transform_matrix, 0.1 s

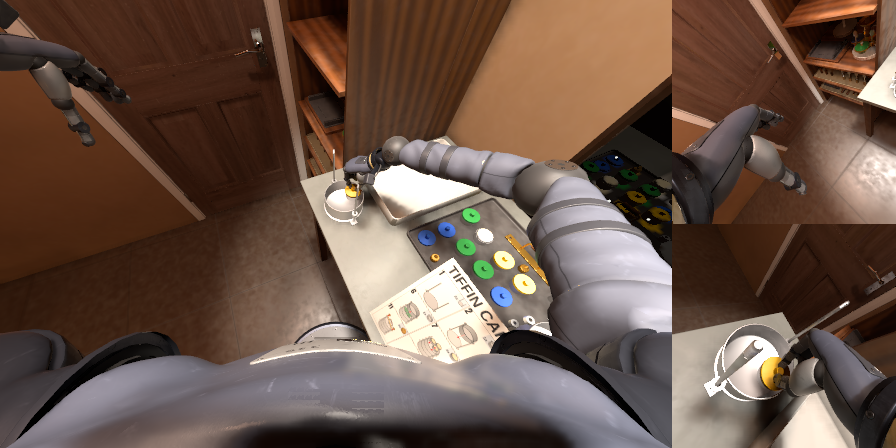R 614 -62 887, -1 0 -100, 56 83 0, 2, tips 15 34 124, 16 57 126, 7 45 63, -10 43 56, -22 42 51. L 480 401 1242, 0 0 -100, -100 0 0, 96, tips 15 12 123, 21 -106 124, 4 -106 125, -13 -107 122, -28 -104 102. Base. Camera 118 0 1484, 51 0 -86, 0 -100 0
right matrix: -0.826 0.563 -0.006 0.614 0.563 0.827 0.002 -0.062 0.006 -0.002 -1.000 0.887; gripper: 0.002; thumb: 0.015 0.034 0.124; index: 0.016 0.057 0.126; middle: 0.007 0.045 0.063; ring: -0.010 0.043 0.056; little: -0.022 0.042 0.051
left matrix: 0.001 -1.000 -0.001 0.480 -1.000 -0.001 0.000 0.401 0.000 0.001 -1.000 1.242; gripper: 0.096; thumb: 0.015 0.012 0.123; index: 0.021 -0.106 0.124; middle: 0.004 -0.106 0.125; ring: -0.013 -0.107 0.122; little: -0.028 -0.104 0.102
base: 0.000 0.000 0.000

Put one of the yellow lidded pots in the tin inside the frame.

right matrix: -0.826 0.564 -0.003 0.615 0.564 0.826 0.003 -0.062 0.004 0.001 -1.000 0.868; gripper: 0.000; thumb: 0.016 0.047 0.120; index: 0.018 0.045 0.121; middle: 0.007 0.044 0.063
left matrix: 0.001 -1.000 0.000 0.480 -1.000 -0.001 0.000 0.401 0.000 0.000 -1.000 1.242
